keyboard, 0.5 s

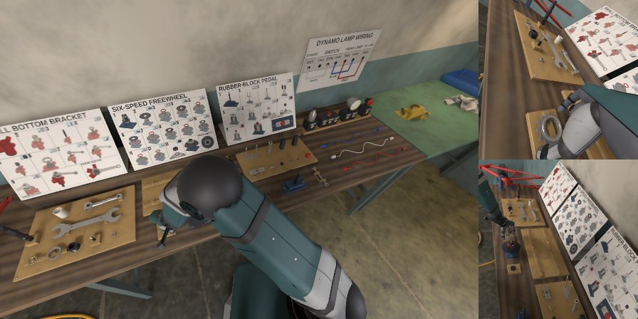R -304 763 284, -2 100 1, -87 -2 49, 47, tips 15 5 124, 15 89 125, 6 44 74. Base. Camera 796, 0 77 64, 100 0 0

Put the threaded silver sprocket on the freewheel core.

> f7
